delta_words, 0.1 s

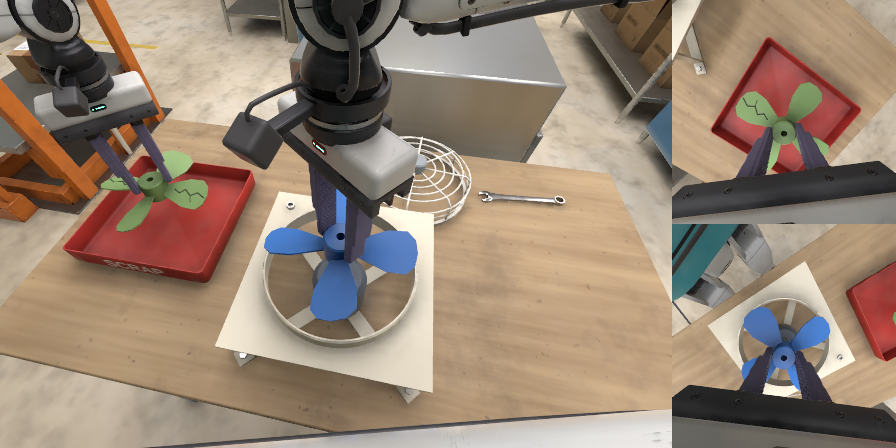R 5 315 216, 0 100 0, -63 0 77, 42. L -326 385 387, 0 100 0, -84 0 -55, 42. Base. Head -4 53. Camera 492, 0 80 60, 100 0 0

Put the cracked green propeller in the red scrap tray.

R right 0 close 18 L right 1 down 6 near 1 tipaway 0 close 19 B500500500 E500500
